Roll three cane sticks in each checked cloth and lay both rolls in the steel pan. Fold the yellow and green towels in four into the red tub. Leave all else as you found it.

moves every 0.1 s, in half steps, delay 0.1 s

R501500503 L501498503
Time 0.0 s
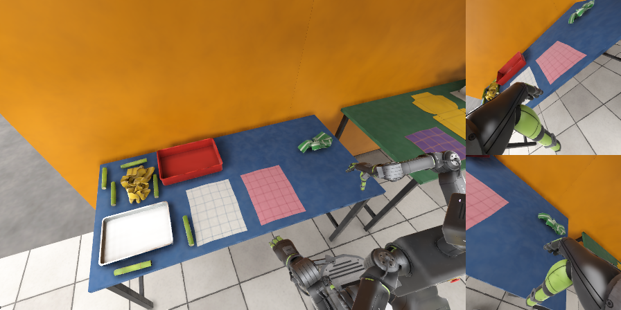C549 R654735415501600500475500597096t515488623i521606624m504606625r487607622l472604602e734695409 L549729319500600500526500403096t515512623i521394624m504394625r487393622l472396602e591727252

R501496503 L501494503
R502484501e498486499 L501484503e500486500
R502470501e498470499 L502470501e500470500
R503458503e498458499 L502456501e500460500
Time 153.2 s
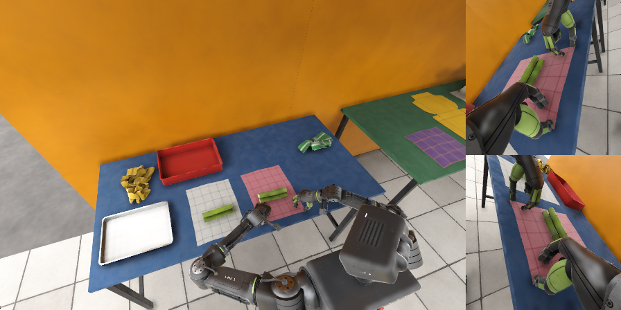C549 R589775397498600501411498546029t515524624i524568625m506569625r490540566l478539560e683745368 L536774381501600503454503411030t515475624i523431625m506431625r490460566l479461560e470731306

R500500500 L501500498
R500502500 L501502498
R501502498 L501504498
R501502498 L501504498
R501502498 L501504498
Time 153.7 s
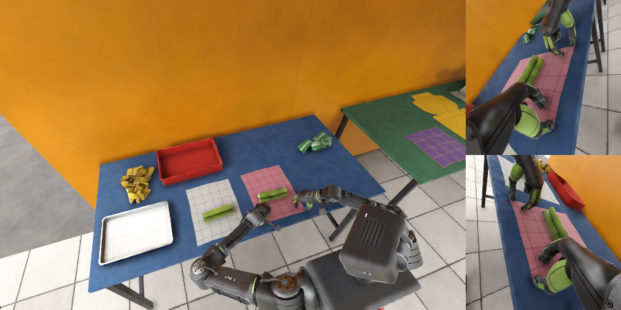C549 R589775397498600501411498546029t515524624i524568625m506569625r490540566l478539560e683745368 L536775381501600503454503411030t515475624i523431625m506431625r490460566l479461560e470731305

R501504498
Rt500500501 L501504498
hold
Rt500500501
R500506500
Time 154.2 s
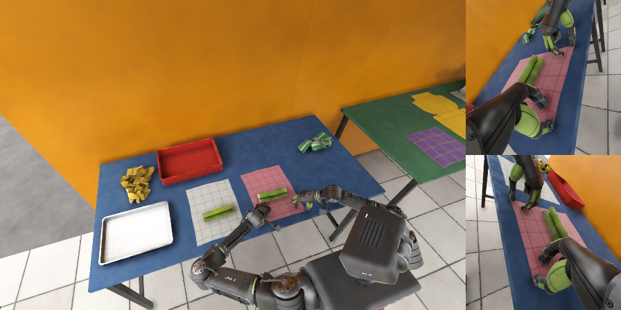C549 R589775397498600501411498546029t515525624i524568625m506569625r490540566l478539560e683745368 L536775381501600503454503411029t515475624i523431625m506431625r490460566l479461560e470731306

hold
R501506498
Rt500505500i500496500m500496500 Lt500495500i500504500m500505500
R498504499 L502504501
R497504501t500506500i500496500m500496500 L503502503i500504500m500505500
R497504503t500506499i500496500m500496500 L502502505t500495500i500504500m500505500
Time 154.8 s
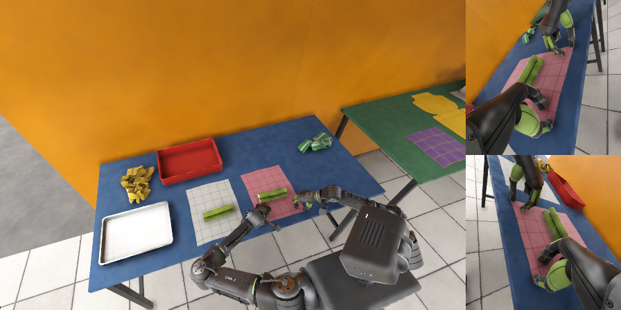C549 R589775397498600501411498546022t515527625i524565625m506565625r490540566l478539560e683745368 L536775381501600503454503411022t515472624i523435625m506436625r490460566l479461560e470732306

R495504502i500496500m500496500 L502502505t500495500i500504500m500505500
Rt500505499i500496500m500496500 L503502503i500504500m500505500
R496502500t500504500i500496500m500496500 L503502503t500495500i500504500m500505500
R496502500i500496500m500496500 L503502503t501495500i500504500m500505500
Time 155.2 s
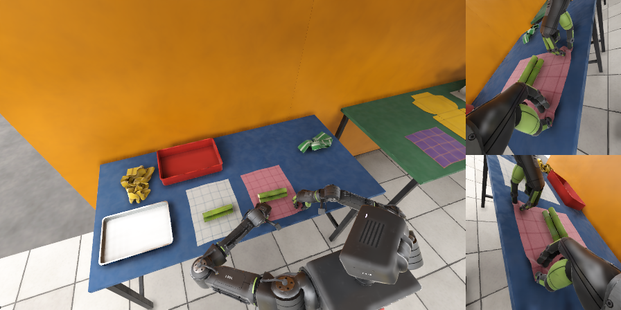C549 R588776398498600501411498546014t515531624i524561625m506561625r490540566l478539560e682746369 L537775382501600503454503411015t514469625i523439625m506441625r490460566l479461560e471732307

R496502500t500503500i500495500m500496500 L503502503t501494500i500504500m500505500
R497502501t500504500i500495500m500496500 L501504503t501494500i500505500m500505500
R497504501t500504500i500495500m500496500 L501502503t500494500i500505500m500505500
R496502500t500504500i500495500m500496500 L503504503t500493499i500505500m500506500
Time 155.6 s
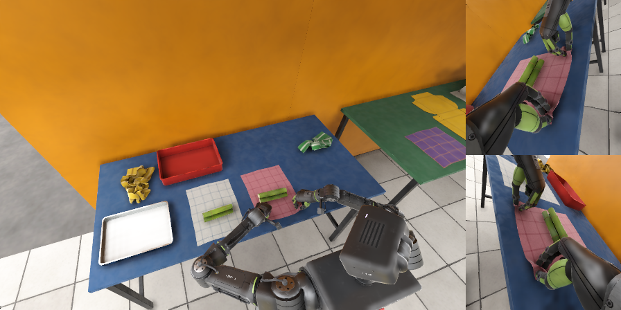C549 R588775398498600501411498546006t515534624i524555625m506556625r490540566l478539560e681746369 L537775383501600503454503411005t515465625i524444625m506447626r490460566l479461560e471732308

R495504502t500505500i500495500m500496500 L503502503t500493500i500505500m500506500
R495504502t501505500i500495499m500496500 L503502503t500493500i500505500
Rt500505500i500495499m500496500 L502504505t500492499i500505499
R498504499t500506500m500495500 L501504503t500491498i500503499
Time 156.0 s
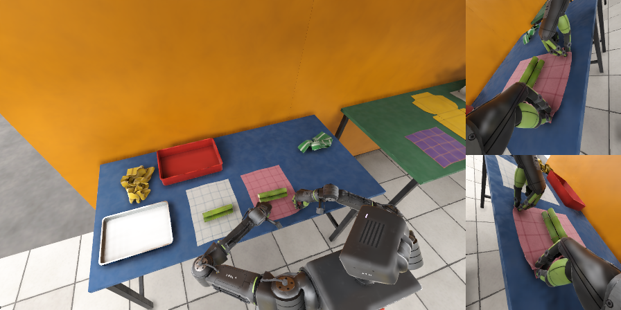C549 R587775399498600501411498546000t514537625i524550625m506552625r490540566l478539560e680746370 L538775384501600503454503411000t515462626i524449626m507450627r490460566l479461560e472732308

Rt501508499m500495500 Lt501489496i499503499m499506497r500500499l500500499
R500504500t501507499i499499500m500499499 Lt501485495i499504499m499508496r500500497l500500497
R500504500t501511497i498496499m500496498r500500499l501500499 Lt501485495l501500497
Rt502515495i498494497m500494496r500500497l501500497 Lm499508496r500500497
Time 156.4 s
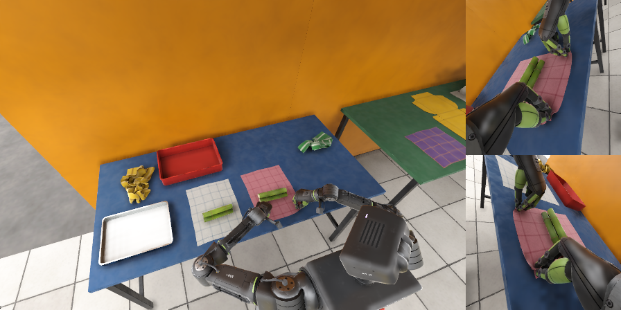C549 R586775399498600501411498546000t514538626i524549625m506551626r490540566l478539560e680746370 L538775384501600503454503411000t515458625i524451625m506453626r490460565l479461558e472732309

Rt502516494i498493497m499492496 Li498504498r500500497l501499497
Rt502515495r500500497 L501500498t500488496
Rr500500497l501500497 Lr500500497
Lr500500497l500500498
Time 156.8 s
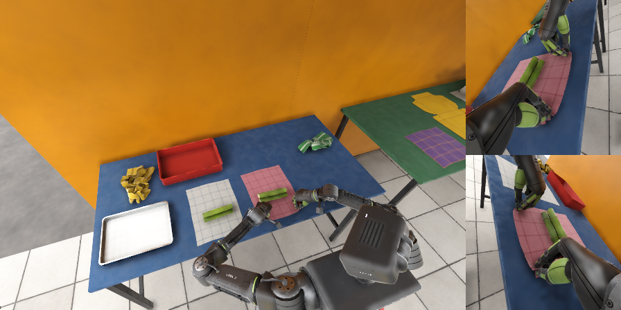C549 R586775399498600501411498546000t515539625i525549625m506551626r490540563l479539557e680746370 L538775384501600503454503411000t515457625i523452625m506454625r490460561l479460555e472732309

Rt502520493i496491497m500490495r500500497 Lt501483493i498507497m499507496l500500498
Rt503529487i495487494m499486492r500500497l500500498 Lt503474488i497511495m499511493r500499498
Rt504533485i494485493m499484491l500500498 Lt503470486i496513494m499513492r500499498l500499498
Rr500501498 L500500500
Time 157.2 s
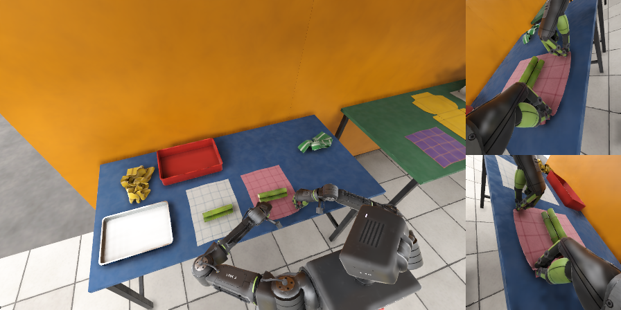C549 R586775399498600501411498546000t515539625i526548625m508551626r491540560l479539554e680746370 L538775384501600503454503411000t515455624i524454624m505455625r490460559l479460553e472732309

Ri493487494m497484491r499501498l500501498 Li495510495r499499498
Li497512494l500499499
Ri494485493r499501498 Lr499499499
R501502498l500501499 L501498498i495509496r500498499
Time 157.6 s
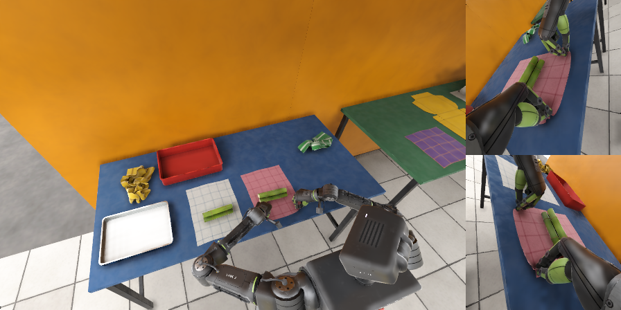C549 R586775399498600501411498546000t513540625i521550625m506551626r490540557l479540552e680746370 L538775384501600503454503411000t515454624i525455624m505455625r490459557l478459551e472732309

R500496500r500502499 L500492500
R499488502l500501499 L499484504
R500478506i494486494 L499476508
R498472510r500501499l500501500 L498472510
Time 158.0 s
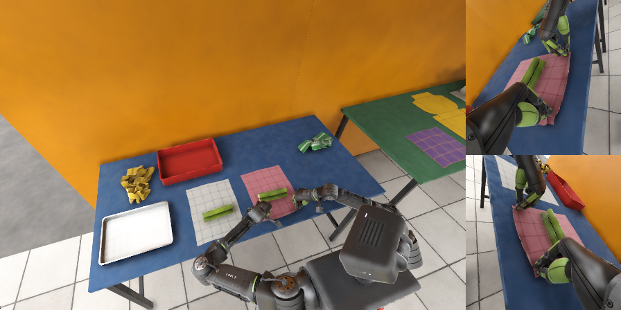C549 R586773400498600501411498546000t514541625i525548625m506551627r490542556l478541551e679745371 L537773385501600503454503411000t515453624i525455624m505455625r490457556l478458551e472731310

R498470512498500499500 L498470512m499512492
R495472513496500499500i497485493 L495472513497500501500
R493474517496500500500 L493474517496500500500
R495476519494500500500 L495476519494500498500t499504500i498495501m501495500r500501504l501501503
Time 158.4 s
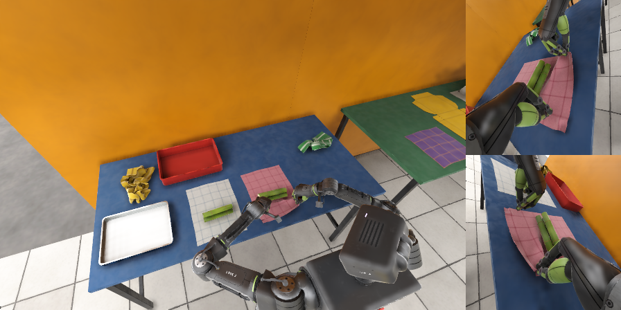C549 R585768403498600498411499546000t514541625i522549625m506551627r490543556l478542551e676743374 L536767389501600501454501411000t516453624i525454624m506455625r490457556l478458551e472729313

R494476521494500498500 L494476521494500498500t499504501r500502506l501502505
R492478520494500498500 L493478523494500500500r500502507l501502506
R491482522493500497500 L492480525493500497500t500502500i500498500m500497501r500501505l500501505
R492482525493500497500 L492482525493500497500m499497501r500501503
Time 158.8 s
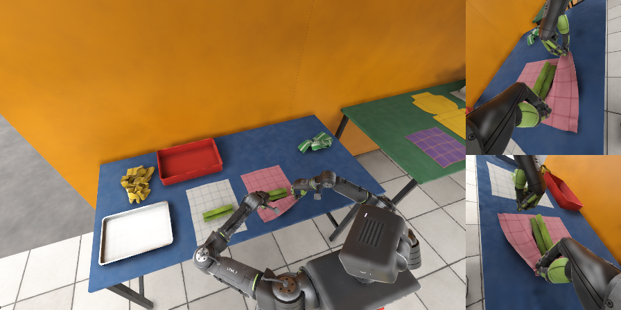C549 R583764408500600494411502546000t514541625i523549625m506551627r490543556l478542551e673741377 L535763393503600496454498411000t515454624i524451625m506452624r490459562l479460556e473727317

R492484525493500497500 L490484526492500499500t501503499i501498500
R491486524491500496500 L492486527490500498500t500503500
R492486527491500496500 L492488527491500496500t500502500i501498501
R492488525492498499500 L492488527493500497500t500500499m499497501r500500499l501500499
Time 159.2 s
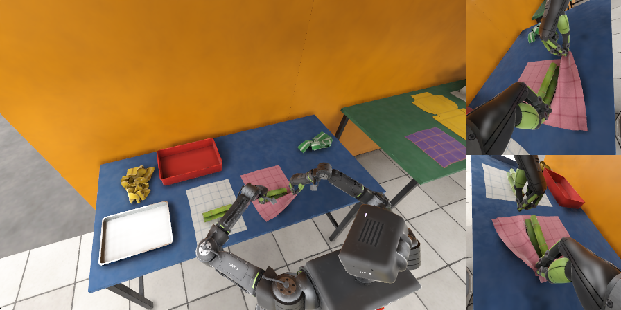C549 R582761413502599487411508546000t514541625i523549625m506551627r490543556l478542551e668738381 L533760399505599489454493412000t515455623i524452625m505452624r490460564l478460558e476725322

R493490523492500499500 L493490523494500500500r500499498l500500498
R493492519494500498500 L495492519494500500500i501498501m499497502r500500497
R495494513496500499500 L497494514496500499500t500502500r500499498l500500498
R497496507498500499500 L496496509498500499500r500500498
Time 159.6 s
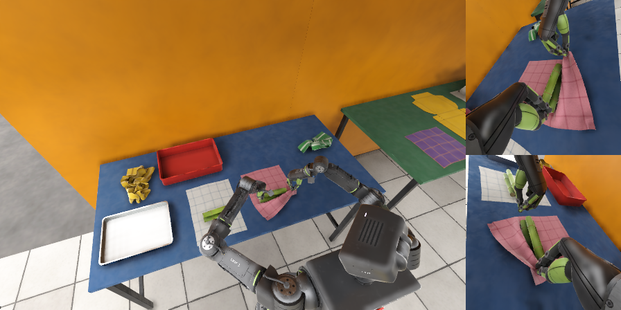C549 R580759419504598481411512545000t514542625i523549625m506551627r490543556l478542551e662735384 L532758404507598484454489412000t515454621i526449626m504450625r490459562l478460556e479723328

L499496504498500499500r500499499
R500498500 Lt500501500
L501498498i500501500l500500499
hold
L501498496502498501500
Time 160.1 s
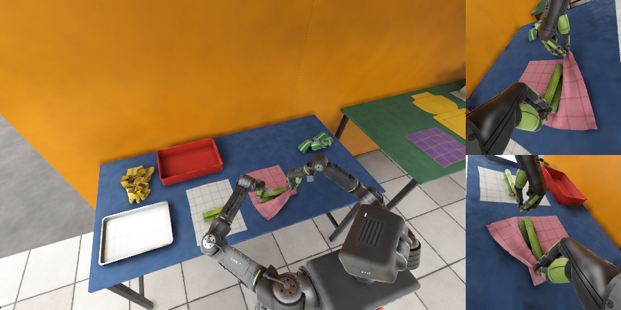C549 R580759419504598481411512545000t514542625i523549625m506551627r490543556l478542551e661735385 L531758405507598483454488412000t515455621i526448626m504449626r490459561l478460555e479723328

L503496486504496501500t500500501
L508494473507492505500m501500500
L513494460512486507500t500499500m501501499
L516494453516480508500
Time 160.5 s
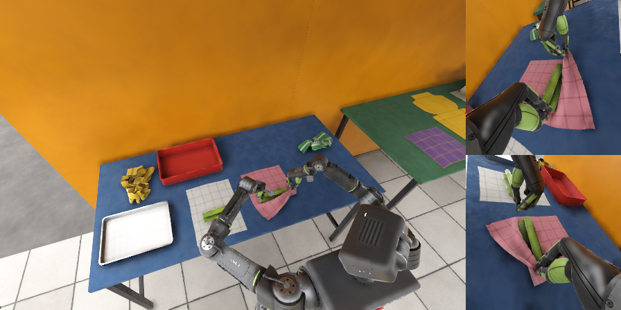C549 R580759419504598481411512545000t514542625i523549625m506551627r490543556l478542551e661735385 L532758402506599486457490410000t515455622i526449626m504449626r490459561l478460555e478723326

L521494452518478509500t500499500i499501499
L524498454516478508500e488502480
L528510461511476504500
L528520472506476500500
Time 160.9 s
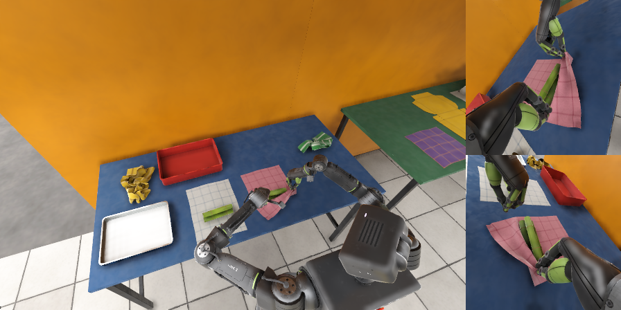C549 R580759419504598481411512545000t514542625i523549625m506551627r490543556l478542551e661735385 L536757393500600499472499404000t515456622i525451625m505449625r490459561l478460555e474724320

L527524480503480499500
L522524487503484499500
L518518492503490499500
L512512496500494500500
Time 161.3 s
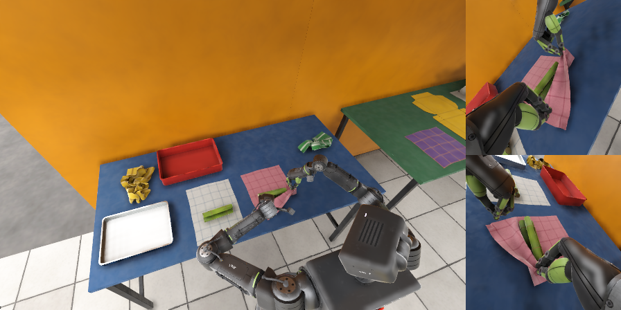C549 R580759419504598481411512545000t514542625i523549625m506551627r490543556l478542551e661735385 L541763389500600503487503401000t514456623i525451625m505449625r490459561l478460555e476729320

L505506498500496500500
Li501499500
hold
Lt500499499
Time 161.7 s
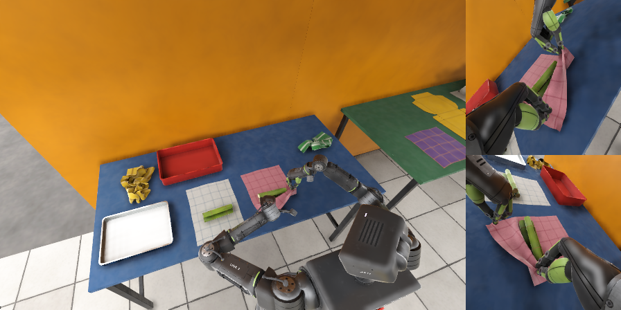C549 R580759419504598481411512545000t514542625i523549625m506551627r490543556l478542551e661735385 L543765389500600503491503400000t514456623i525451625m505449625r490459561l478460555e477731321

Li501497501m499501500
L501498498t500506501i502489503m499504497
Lt499525504i501470504m499511483r500500501
Lt498537504i496454501m501511464r500500502l501500502
Lt497544501i493455497m500503456r500502503l500500503
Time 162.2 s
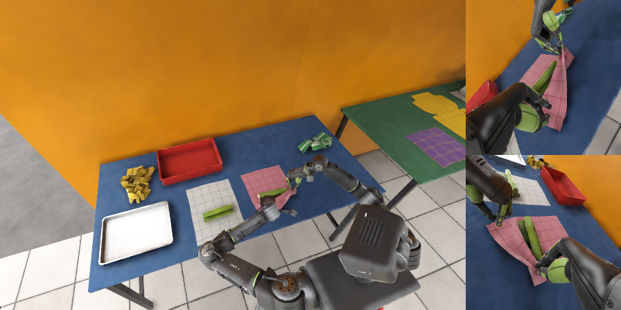C549 R580759419504598481411512545000t514542625i523549625m506551627r490543556l478542551e661735385 L543765389500600503491503400017t514476626i526427630m504460608r490459562l478460555e477730321

Lt501537497i494471496m500497469r500502504
Li496484495m501495485r500501503l500500502
Lt502512497i495493497m501498495l500500502
Lm501499497r500499501
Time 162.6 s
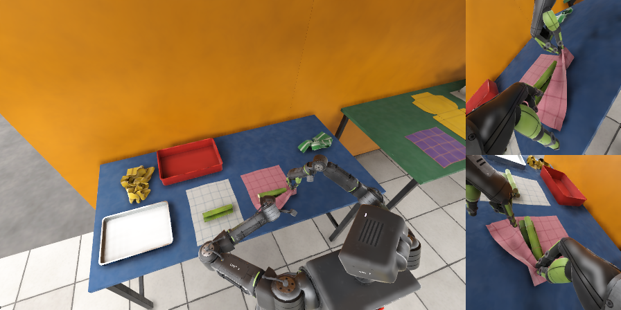C549 R580759419504598481411512545000t514542625i523549625m506551627r490543556l478542551e661735385 L543765389500600503491503400068t514510624i520398625m505457577r490460565l478460558e477730321

Lt500494501i497506501
Lt500489501i498512500
Lt501487501m501500500
Lt500487500
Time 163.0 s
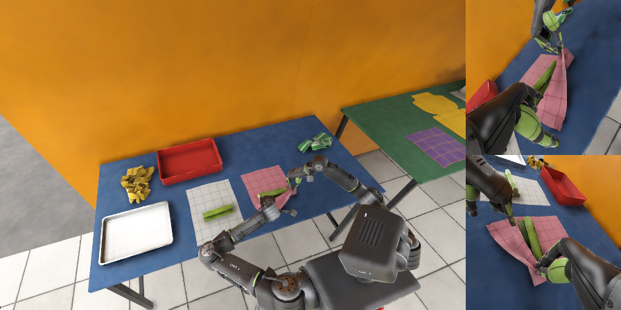C549 R580759419504598481411512545000t514542625i523549625m506551627r490543556l478542551e661735385 L543765389500600503491503400055t515502624i515409626m506456574r490460566l478460559e477731321

Lt500487500i500508499
Lt500487500i500513500
Lt500487500i500513500
Lt500488500i500512500
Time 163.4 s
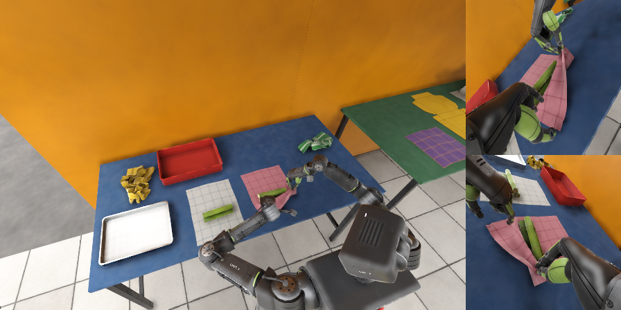C549 R580759419504598481411512545000t514542625i523549625m506551627r490543556l478542551e661735385 L543765389500600503491503400037t515489624i515419625m506456575r490460566l478460559e477731321

Lt500490500i500505500
Lt500493500i500505500
Lt500499500i500504500
Lt500498500
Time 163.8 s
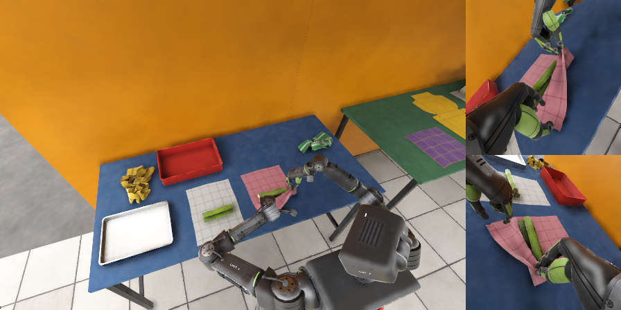C549 R580759419504598481411512545000t514542625i523549625m506551627r490543556l478542551e661735385 L543765389500600503491503400021t515478624i515428625m506456575r490460566l478460559e477731321

Lt501494499i501507499m500501499r500500499l501500500
Lt501500500i500501500m500501500r499500500
Lt501492498i501509498m500500498r500500499l501500499
Lt499502501i499498501m500500501r500500501l500501500
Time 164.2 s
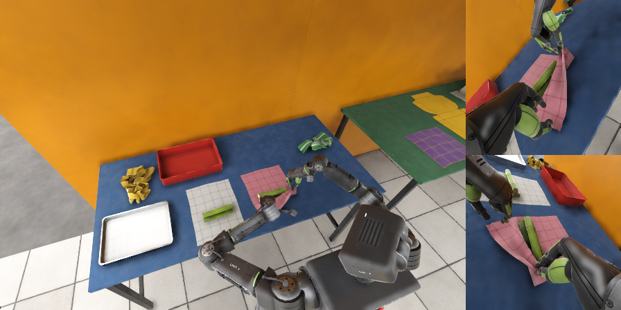C549 R580759419504598481411512545000t514542625i523549625m506551627r490543556l478542551e661735385 L543765389500600503491503400016t516475624i516433625m506457574r490460566l479460559e477731321

Lt499501501
Li499495501m500500501
hold
L501500498
L499512497
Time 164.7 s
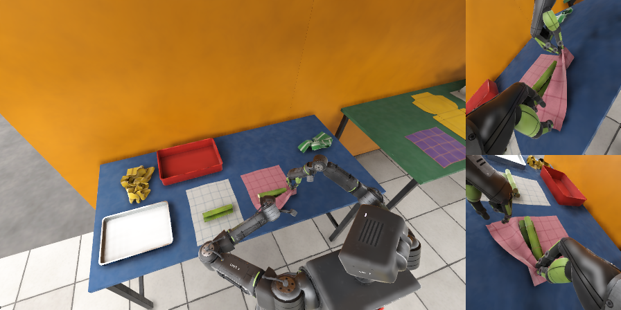C549 R580759419504598481411512545000t514542625i523549625m506551627r490543556l478542551e661735385 L543765389500600503491503400018t515476625i515431625m507457574r490460566l479461559e477731321

L499522497
L499526497
L498526499
L498528499
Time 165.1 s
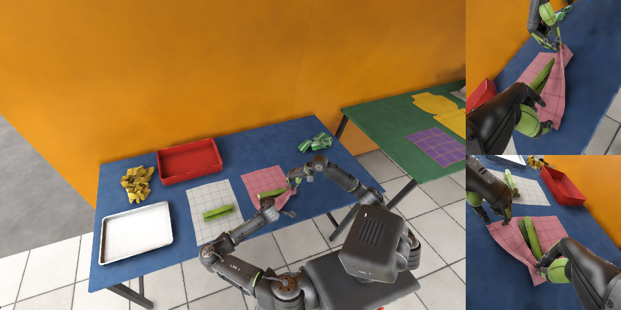C549 R580759419504598481411512545000t514542625i523549625m506551627r490543556l478542551e661735385 L543769388500600503491503400018t515476625i515430625m507457574r490460566l479461559e477732320

L499524497500502500500
L501514498
hold
hold
